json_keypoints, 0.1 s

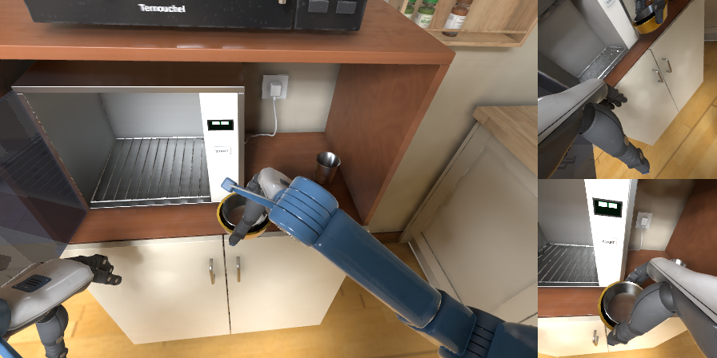R 598 114 895, 18 42 -89, 93 -36 1, 117, tips 21 -6 178, 34 134 178, 9 130 178, -14 60 80, -31 59 72. L 424 439 815, 1 0 -100, -94 34 -1, 136, tips 21 16 175, 30 -149 177, 6 -149 178, -18 -150 173, -40 -147 146. Camera 166 146 1445, 70 -13 -71, -12 -99 6
{"right": {"points": [576.9, 63.7, 1002.1, 534.4, 138.5, 894.2, 661.6, 88.9, 896.0], "thumb": [20.9, -5.8, 177.7], "index": [33.6, 134.4, 178.5], "middle": [9.0, 129.7, 177.9], "ring": [-14.2, 60.3, 79.8], "little": [-30.9, 59.1, 72.4]}, "left": {"points": [422.4, 438.5, 934.7, 350.4, 465.2, 813.8, 497.3, 411.9, 815.5], "thumb": [21.4, 15.5, 175.3], "index": [29.9, -148.5, 176.9], "middle": [5.7, -149.1, 177.9], "ring": [-17.8, -149.9, 172.6], "little": [-39.9, -147.1, 145.8]}}

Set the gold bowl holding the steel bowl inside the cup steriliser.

{"right": {"points": [565.3, 117.1, 1008.1, 528.7, 189.0, 900.5, 642.0, 144.9, 901.2], "thumb": [21.1, 5.1, 180.4], "index": [32.7, 127.9, 179.4], "middle": [9.0, 124.4, 177.7], "ring": [-14.4, 60.6, 79.4], "little": [-30.0, 58.8, 73.2]}, "left": {"points": [421.9, 438.6, 934.8, 350.0, 465.3, 813.8, 497.0, 412.1, 815.7], "thumb": [21.3, 15.5, 175.3], "index": [29.9, -148.5, 177.0], "middle": [5.6, -149.0, 177.9]}}
